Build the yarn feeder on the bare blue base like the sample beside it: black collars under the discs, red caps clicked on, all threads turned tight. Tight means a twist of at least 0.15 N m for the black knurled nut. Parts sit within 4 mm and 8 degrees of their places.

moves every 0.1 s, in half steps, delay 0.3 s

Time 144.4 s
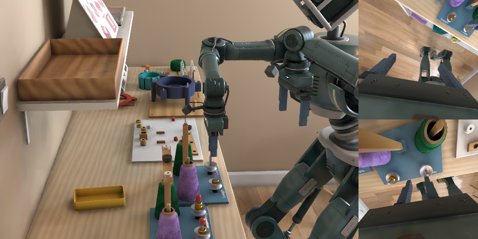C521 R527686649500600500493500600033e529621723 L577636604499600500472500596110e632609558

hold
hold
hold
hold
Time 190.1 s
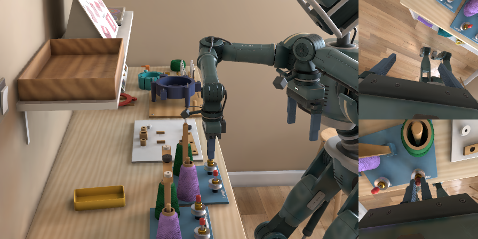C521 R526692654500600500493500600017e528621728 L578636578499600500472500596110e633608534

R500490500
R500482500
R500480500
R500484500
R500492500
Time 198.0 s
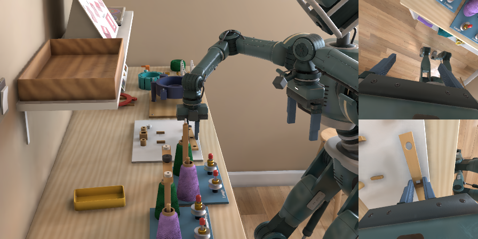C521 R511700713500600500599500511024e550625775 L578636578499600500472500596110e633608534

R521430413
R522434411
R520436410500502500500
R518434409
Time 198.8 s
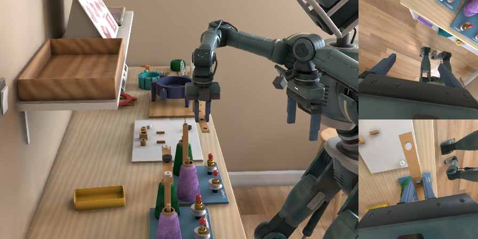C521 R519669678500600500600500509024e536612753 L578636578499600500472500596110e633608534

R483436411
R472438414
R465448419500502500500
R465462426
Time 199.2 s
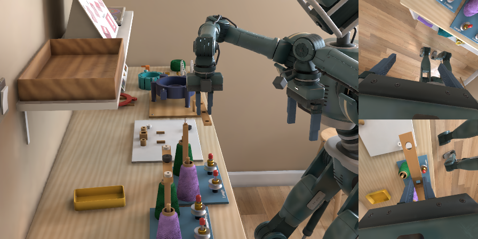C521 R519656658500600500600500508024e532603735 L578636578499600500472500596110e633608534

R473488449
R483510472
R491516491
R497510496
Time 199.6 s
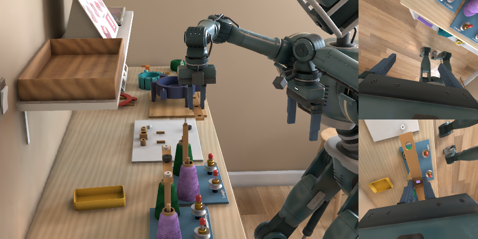C521 R512646641501600500600499508024e532599715 L578636578499600500472500596110e633608534

R500506500
hold
hold
hold
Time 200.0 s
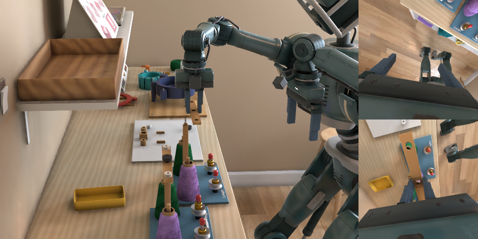C521 R511648639500600500600500508024e532600711 L578636578499600500472500596110e633608534

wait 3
R490500497
R479502493
R473504492
R473506492
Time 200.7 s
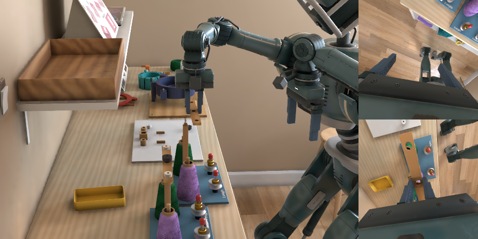C521 R511648639500600500600500508024e532601711 L578636578499600500472500596110e633608534

R482508495
R492508498
R496508500
R498508499
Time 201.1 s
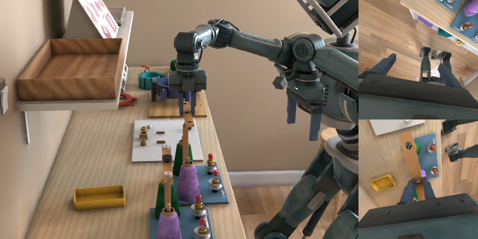C521 R505649638501600500600499507024e532602708 L578636578499600500472500596110e633608534

R500512500
R500514500
R500516500
R500516500
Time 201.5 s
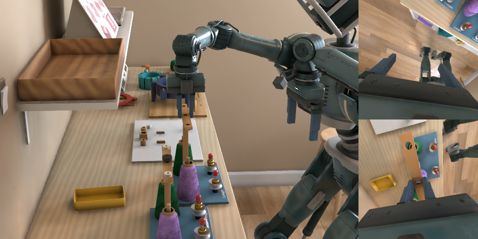C521 R505651637500600500600500508024e532603707 L578636578499600500472500596110e633608534

R500516500
R500514500
R500510500
hold
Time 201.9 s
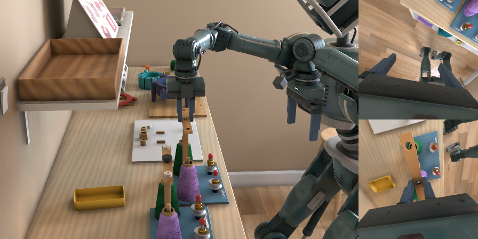C521 R505654637500600500600500508024e531604708 L578636578499600500472500596110e633608534

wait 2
R500502500
R500506500500500500511
hold
R500502500
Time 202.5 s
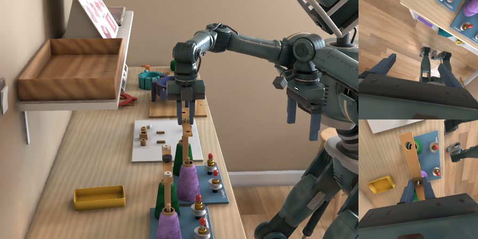C521 R505656637500600500600500508024e531605708 L578636578499600500472500596110e633608534

hold
R500496500
R501480503
R500464512
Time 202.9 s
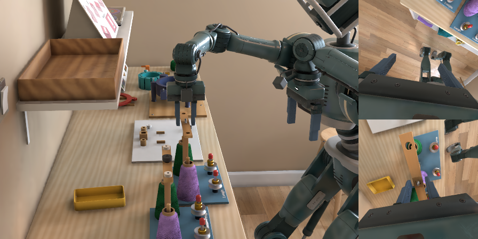C521 R505657637500600500600500507035e531606708 L578636578499600500472500596110e633608534

R502462542500498500500
R504470575500494500504e501480576
R505484599500492500500e503484598
R504498605500490500500
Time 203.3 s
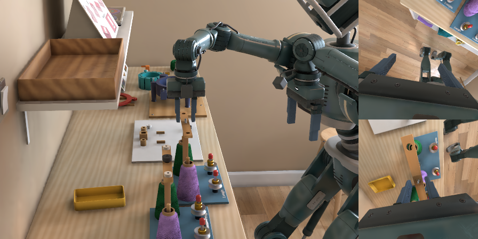C521 R505654638500600500600500508035e531604709 L578636578499600500472500596110e633608534

R504510605500490500500
R504520605501490498500
R504528605501490498500
R505532603501490498500
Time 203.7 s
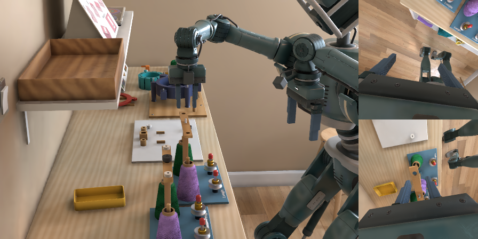C521 R505649657500600500599500513039e532601728 L578636578499600500472500596110e633608534

R505536603500490500500
R504538600500490500500
R504540600503490499500
R505540599503490499500e546524573
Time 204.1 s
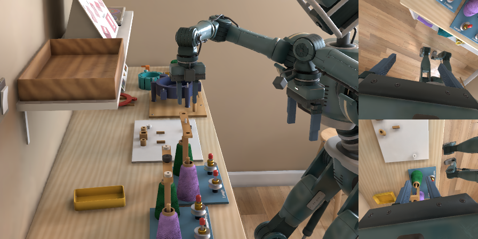C521 R506655680500600499598500521039e536606749 L578636578499600500472500596110e633608534

R505542599500490500500e551524569
R505542599500490500500
R503542598500490500500
R503542598501490498500
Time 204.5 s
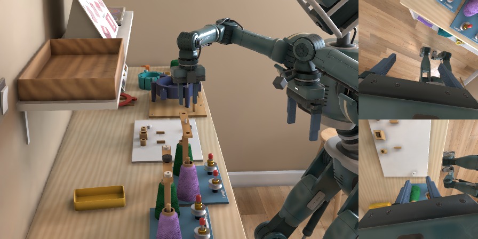C521 R507663701500600500596500528039e545613767 L578636578499600500472500596110e633608534

R505546599501490498500
R504550596502490501500
R503556591502490501500
R504562584500492500500
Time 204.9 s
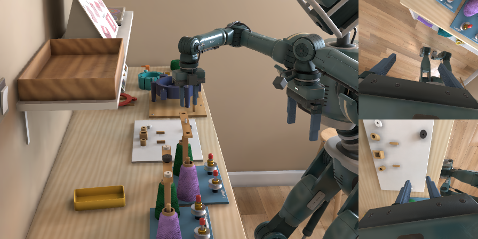C521 R508672723500600499594500535039e557619780 L578636578499600500472500596110e633608534

R503570570500492500500
R501574556502492501500
R500562532
R501544514500498500500
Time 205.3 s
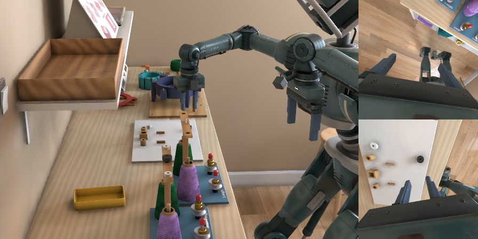C521 R509684742500600499591500542039e569624788 L578636578499600500472500596110e633608534

R501524503
R500512500
hold
hold
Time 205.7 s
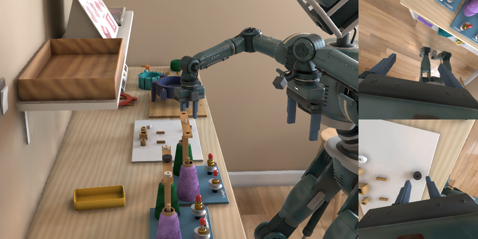C521 R509697750500600500589500545039e572626790 L578636578499600500472500596110e633608534

hold
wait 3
R498518499
R496534500
R496538500
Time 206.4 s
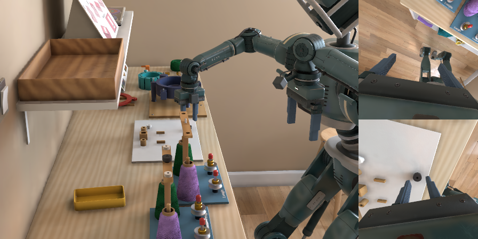C521 R509699750500600500589500546039e571627790 L578636578499600500472500596110e633608534

R498530499
R500518500
hold
hold
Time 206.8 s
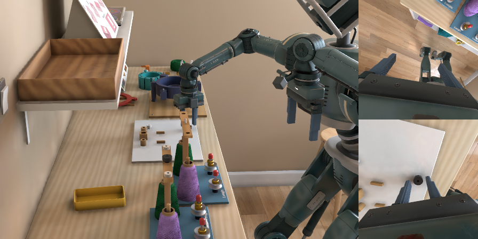C521 R509704750500600500589500546039e570627789 L578636578499600500472500596110e633608534

R500498500500500500478
hold
hold
hold
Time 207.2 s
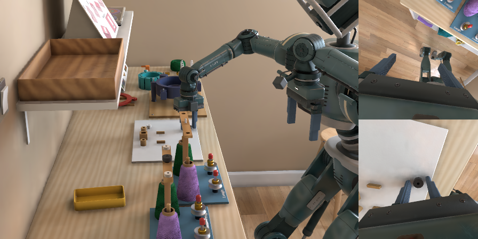C521 R509707750500600500589500546039e569628789 L578636578499600500472500596110e633608534

hold
hold
hold
R500500500500500500504
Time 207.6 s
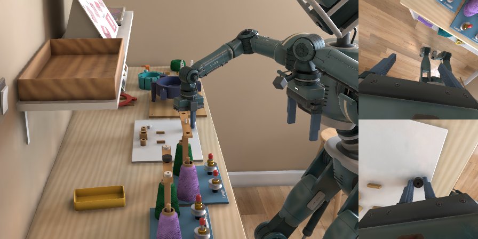C521 R509706750500600500589500546025e569628789 L578636578499600500472500596110e633608534

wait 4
R500478496500498500500
R501452487500494500500
R499432465500484500500
R496426441500472500500e477480487 Le500500500
R495428422500464500500
R495434415500464500500
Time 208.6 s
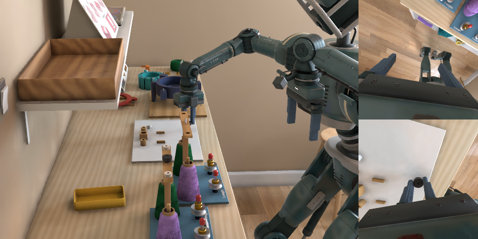C521 R509700748500600500587500548025e570627789 L578636578499600500472500596110e633608534

R495440410501462498500
R494444408501462498500
R493446405500462500500
R495446406499464502500
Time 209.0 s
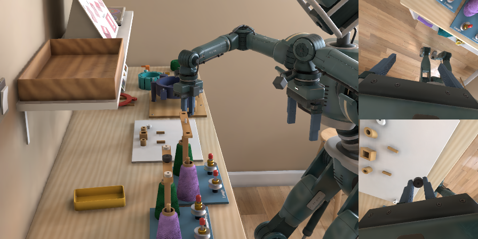C521 R508685732500600500572500569025e563623785 L578636578499600500472500596110e633608534

R495444406500464500500e449466444
R494444408500464500500
R494446408500464500500
R495448406498462499500
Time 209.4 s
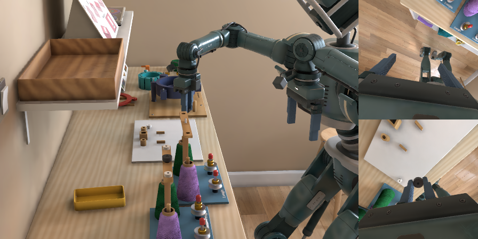C521 R507673711500600500550500586025e551618775 L578636578499600500472500596110e633608534

R495448406498462499500
R493448405500462500500
R494450403500462500500
R495452401500464500500e476466411
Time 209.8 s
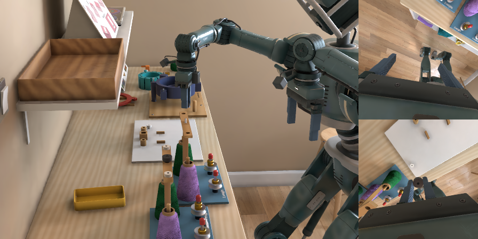C521 R505661691500600500525500597025e540611760 L578636578499600500472500596110e633608534

R495456401499464502500
R493460400499462502500
R493466398500462500500
R493474398500464500500
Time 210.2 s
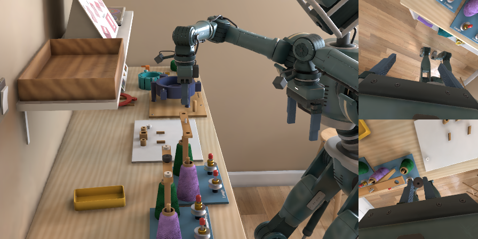C521 R504651670501600500497500600025e533605742 L578636578499600500472500596110e633608534

R494484399499466502500
R496494409499470502500
R497510435500482500500
R496522466
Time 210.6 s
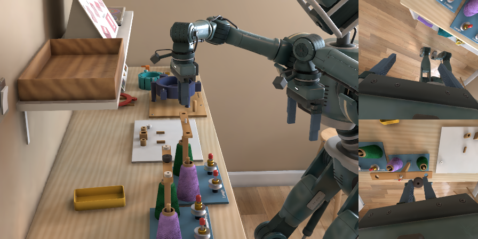C521 R503644648501600500470500595025e531601720 L578636578499600500472500596110e633608534

R497520489499498502500
R499510497
R500504500
hold
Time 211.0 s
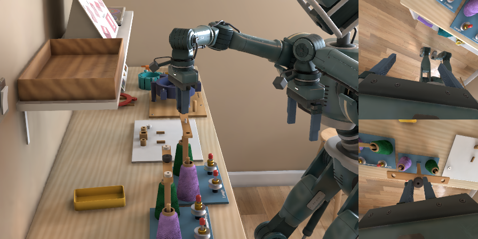C521 R502646636500600501459500591025e532603704 L578636578499600500472500596110e633608534

hold
hold
hold
hold
hold
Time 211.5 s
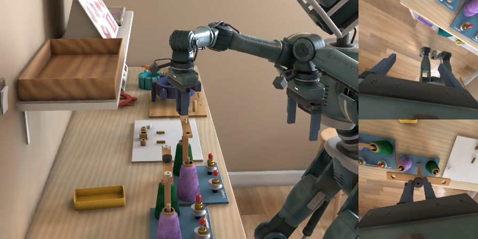C521 R502647636500600500459500591025e532603705 L578636578499600500472500596110e633608534

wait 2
R509504505
R516506509
R514508508
R510510503
R504512500
R500510500
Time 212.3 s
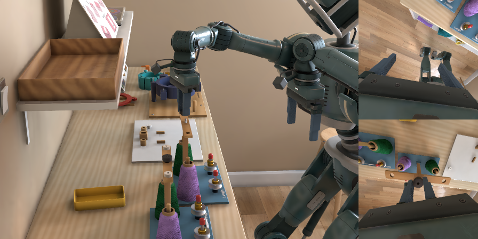C521 R504648637500600500459500591025e531603707 L578636578499600500472500596110e633608534

R499512502
R500514500
R500514500
R500512500
